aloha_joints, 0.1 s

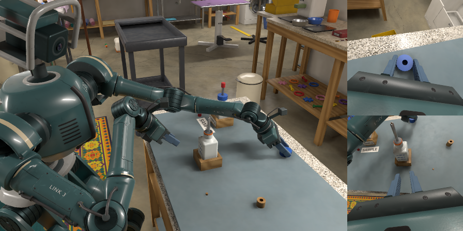R joints 67 12 -66 124 -137 94 52, 391 82 170, 51 46 -73, 67 -74 0, 25. L joints 67 19 -46 38 -145 50 19, 770 290 37, 69 6 -73, 8 -100 0, 40. Torso joints 320. Base. Camera 601 -647 703, -23 83 -50, 97 25 -3
[1.161, 0.325, -0.804, 0.664, -2.523, 0.880, 0.329, 0.37, 1.177, 0.207, -1.145, 2.165, -2.385, 1.639, 0.909, 0.22, 0.320, 0.000, 0.000, 0.000]

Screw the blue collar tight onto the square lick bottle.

[1.160, 0.322, -0.805, 0.658, -2.522, 0.879, 0.327, 0.28, 1.173, 0.212, -1.148, 2.168, -2.385, 1.639, 0.909, 0.22, 0.320, 0.000, 0.000, 0.000]
